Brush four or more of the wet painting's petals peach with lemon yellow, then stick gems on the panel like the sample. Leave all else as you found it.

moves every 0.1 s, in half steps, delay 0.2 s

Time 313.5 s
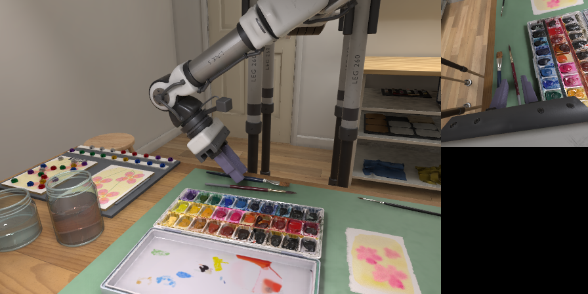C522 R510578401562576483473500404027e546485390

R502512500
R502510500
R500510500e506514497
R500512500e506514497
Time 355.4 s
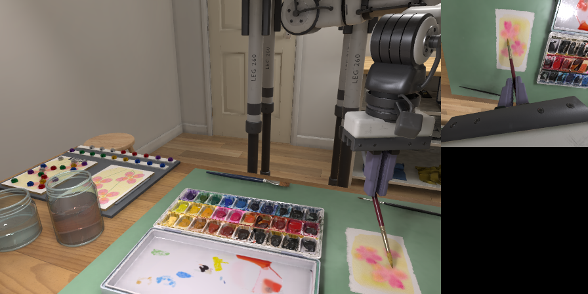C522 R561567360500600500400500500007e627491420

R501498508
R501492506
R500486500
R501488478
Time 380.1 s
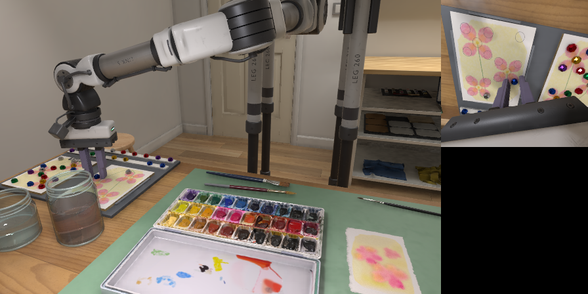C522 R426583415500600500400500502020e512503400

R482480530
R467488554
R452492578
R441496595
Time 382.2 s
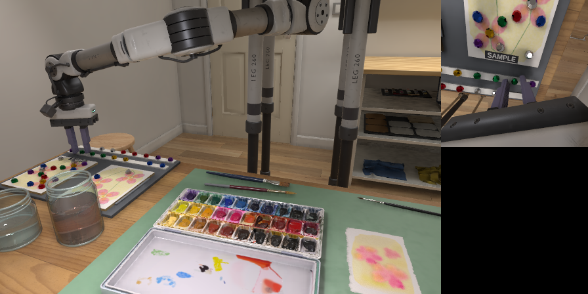C522 R401583456500600500400500502023e484505426

hold
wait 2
R500486500
R502474496
R511472479
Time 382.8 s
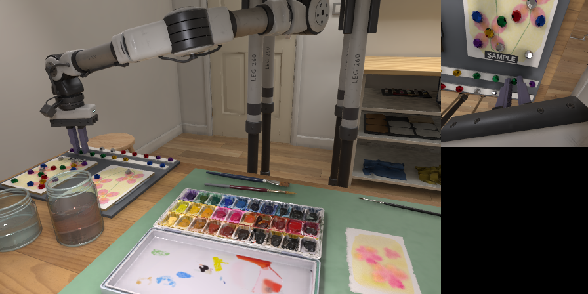C522 R401583456500600500400500502012e484505426

R523484459
R539492428
R552496410
R559496399
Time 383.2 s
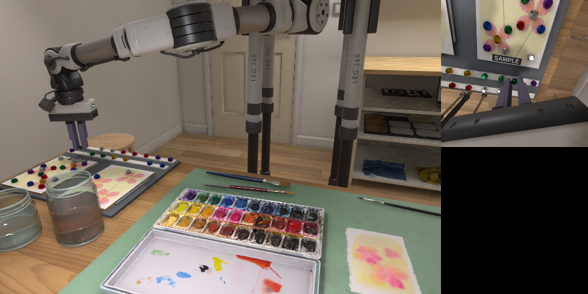C522 R403579452500600500400500502012e487502423

R559498399
R558500397
R558500397
R557500398
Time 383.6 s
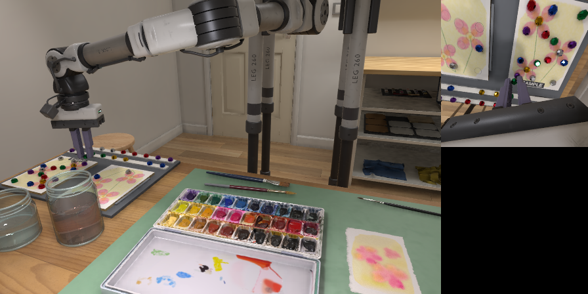C522 R413578435500600500400500502012e500501409

R555500402
R545504419
R534510440
R518516468
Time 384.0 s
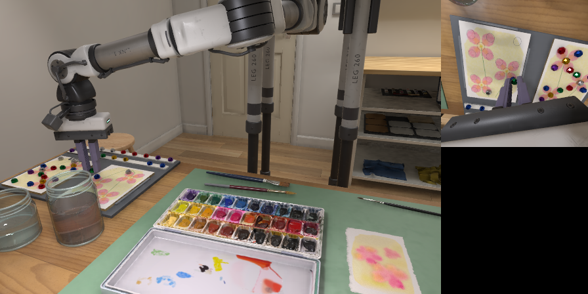C522 R426578411500600500400500502012e513500400

R507520489
R500514500
hold
hold
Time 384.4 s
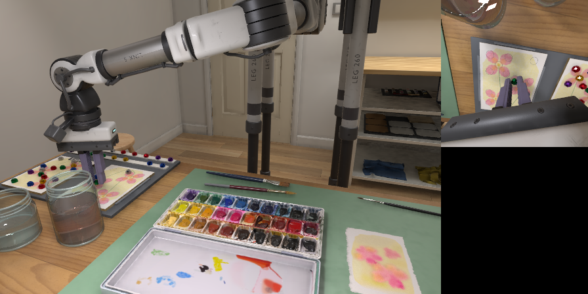C522 R431580403500600500400500502012e518501397

hold
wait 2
R498504500
R498506500
R500506500
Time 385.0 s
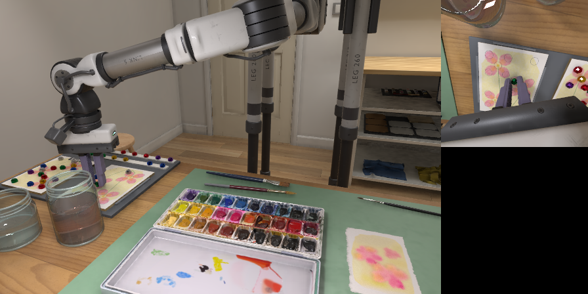C522 R430581403500600500400500502012e518501397

R500504500
R500506500
R500506500
R500500500
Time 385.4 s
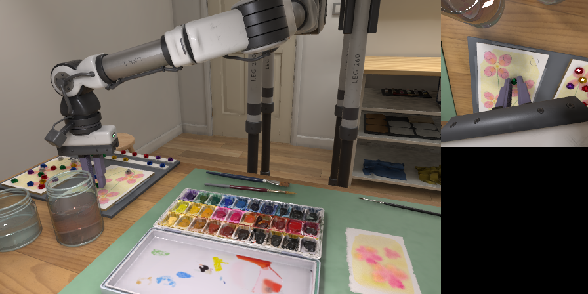C522 R430582403500600500400500502012e518502397

hold
hold
hold
hold
hold
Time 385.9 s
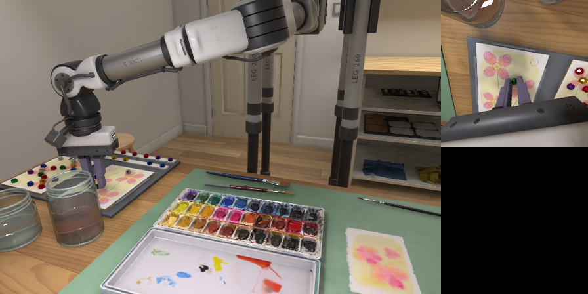C522 R430583403500600500400500502012e518502397

hold
hold
R500502500
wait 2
R500502500500500500510
R500502500500500500508
hold
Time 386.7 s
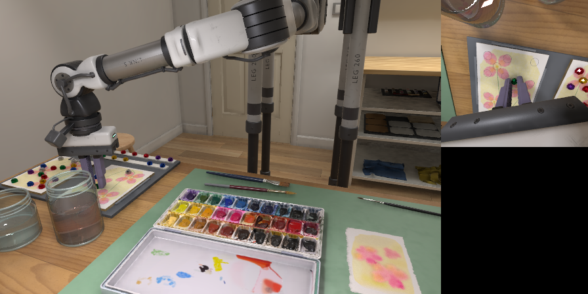C522 R430583403500600500400500502012e518502397

hold
hold
hold
R500494500
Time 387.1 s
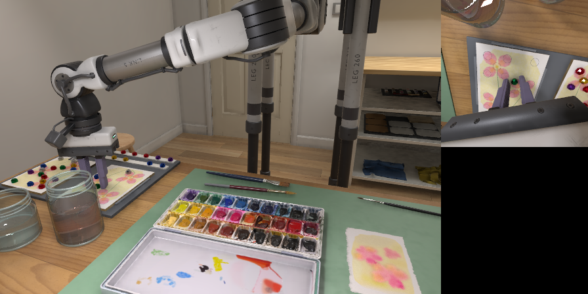C522 R430583403500600500400500502020e518502397

R500482500
R496476512500500500503
R492480533
R482488562
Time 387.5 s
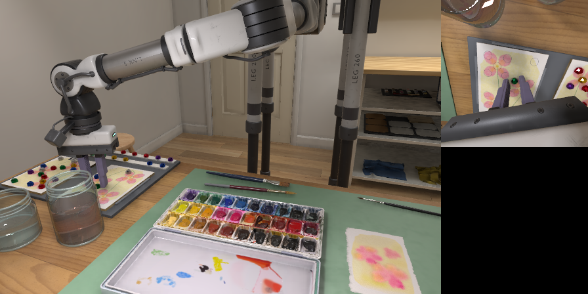C522 R430582403500600500400500502020e518501397

R474494589
R468496607
R467498613
R467500613
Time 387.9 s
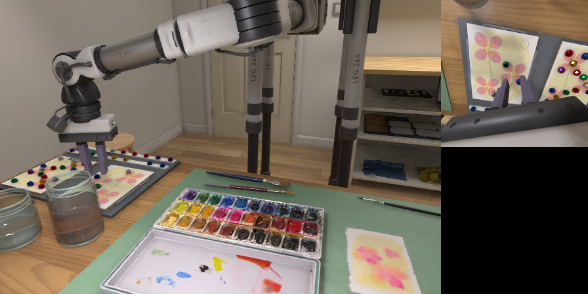C522 R427579415500600500400500502023e514500399

R467500613
R468500611
R468500611
R471504599
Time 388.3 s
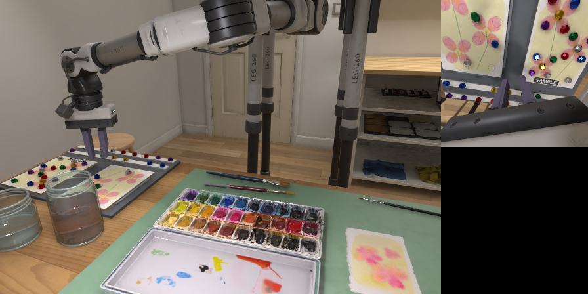C522 R420578438500600500400500502023e502500407

R476512580
R485514551
R493510523
hold
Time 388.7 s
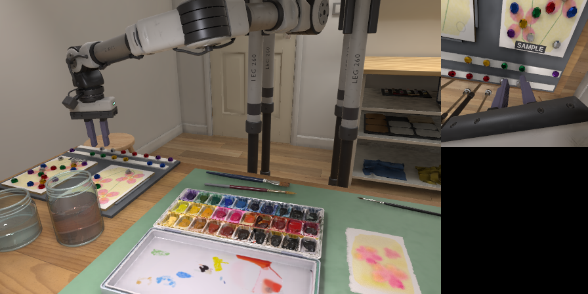C522 R414579458500600500400500502023e492501417

hold
hold
hold
R500510498
R500520498502500502476
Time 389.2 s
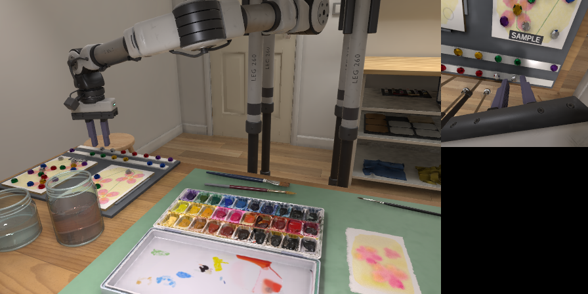C522 R413581461500600500400500502023e490502418

R502518498
hold
R500500500
hold
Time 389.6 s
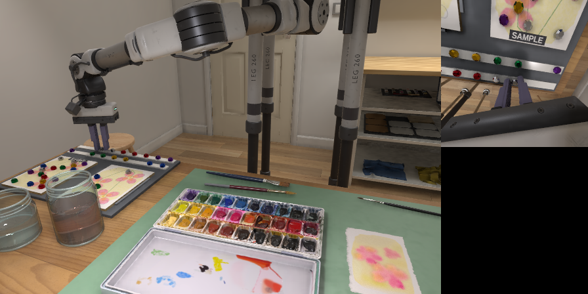C522 R413583460499600501400499502013e491503418

hold
R500486500
R501472496
R505472480
R511484459
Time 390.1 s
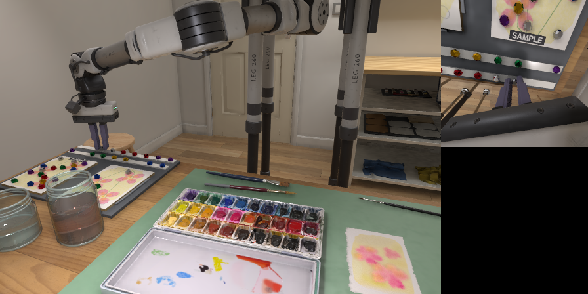C522 R413582460499600501400499502012e491503418

R519492432
R526494411
R529498401
R529500401
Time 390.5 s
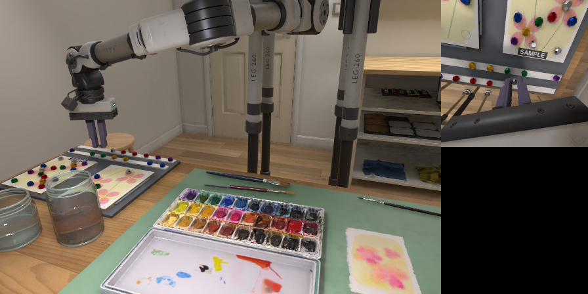C522 R416578450499600501400499502012e495500413

R529502401
R529500399
R529500399
R527502403
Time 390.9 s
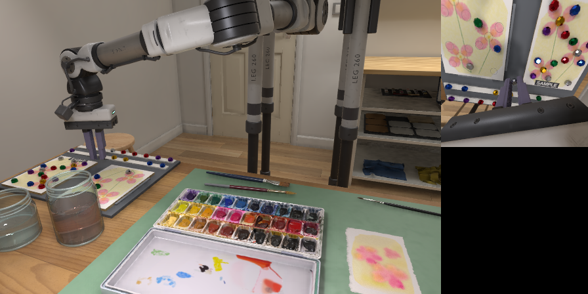C522 R422578430499600501400499502012e506500404

R522506420
R518512442
R508516471
R502518488
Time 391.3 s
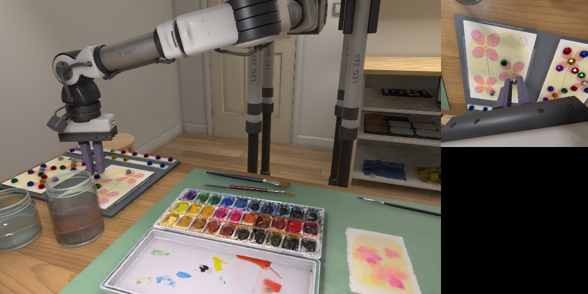C522 R427579412499600501400499502012e515500399

R500512500
hold
R500500500
hold
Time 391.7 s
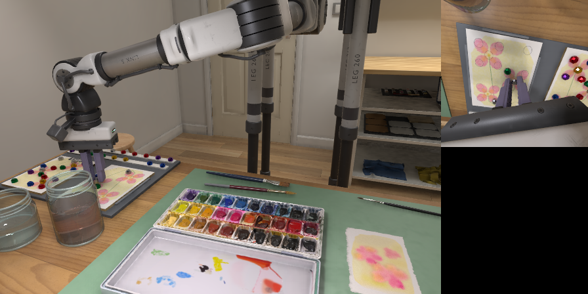C522 R428582409499600500400499502012e516501398

hold
R500500502
hold
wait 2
R500502500
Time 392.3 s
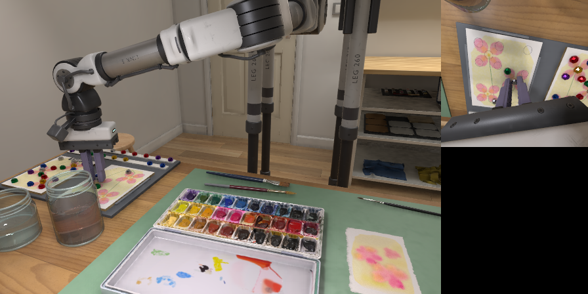C522 R428582409499600500400499502012e516501398

R498504500
R498506500
R500506500
hold
R500504500
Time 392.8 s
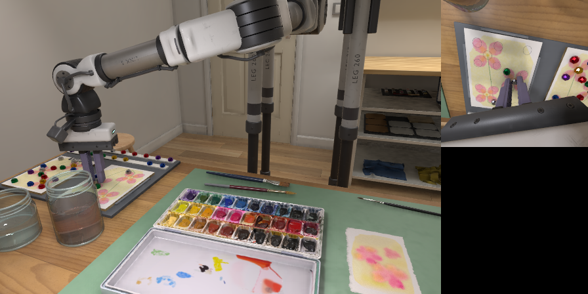C522 R428582409499600500400499502012e515502399

R500500500
hold
hold
hold
hold
